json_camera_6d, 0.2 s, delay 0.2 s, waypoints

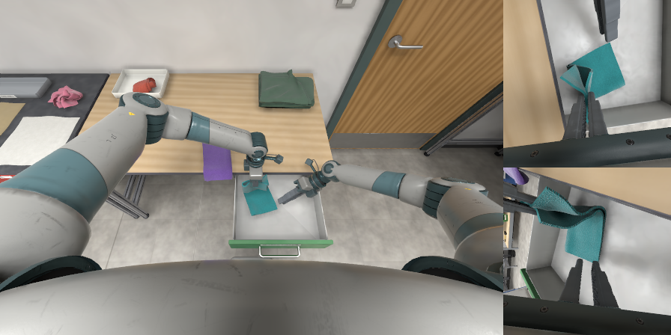R 139 149 915, -66 52 54, 69 17 70, 17. L 17 67 899, 1 55 84, 1 84 -55, 5. Base. Head 0 60. Camera 1609, 0 -50 -87
{"right": {"position": [0.139, 0.149, 0.915], "rotation": [-0.274, -0.837, 0.474, 0.695, 0.168, 0.699], "gripper": 0.017}, "left": {"position": [0.017, 0.067, 0.899], "rotation": [1.000, -0.011, -0.001, 0.009, 0.838, -0.545], "gripper": 0.005}, "base": [0.000, 0.000, 0.000], "head": [0.001, 1.045]}

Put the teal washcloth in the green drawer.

{"right": {"position": [0.160, 0.147, 0.892], "rotation": [-0.272, -0.833, 0.481, 0.690, 0.179, 0.701], "gripper": 0.019}, "left": {"position": [0.016, 0.067, 0.898], "rotation": [1.000, -0.010, -0.002, 0.007, 0.838, -0.546], "gripper": 0.000}, "base": [0.000, 0.000, 0.000], "head": [0.001, 1.038]}
